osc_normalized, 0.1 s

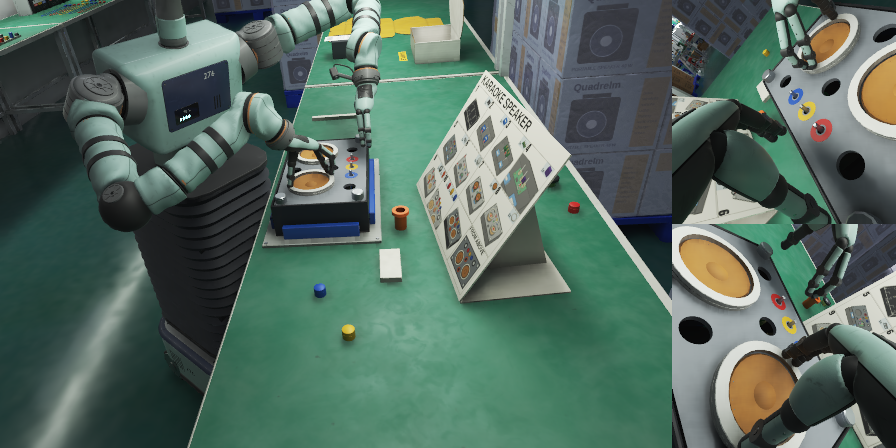R 461 16 101, 2 3 -100, 35 94 3, 81, tips 11 -8 104, 18 85 106, 3 86 104. L 462 206 125, 1 -1 -100, -64 77 -2, 80, tips 13 8 104, 17 -84 106, 4 -87 106. Base. Camera 1193 -653 612, -59 59 -54, 75 66 -9

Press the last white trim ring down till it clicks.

[0.003, 0.000, 0.050, 0.000, 0.000, 0.000, -1.00, 0.000, 0.000, 0.000, 0.000, 0.000, 0.000, 0.000, 0.000, 0.000, 0.002, -0.001, -0.002, 0.000, 0.000, 0.000, -1.00, 0.000, 0.000, 0.000, 0.000, 0.000, 0.000, 0.000, 0.000, 0.000, 0.000, 0.000, 0.000]
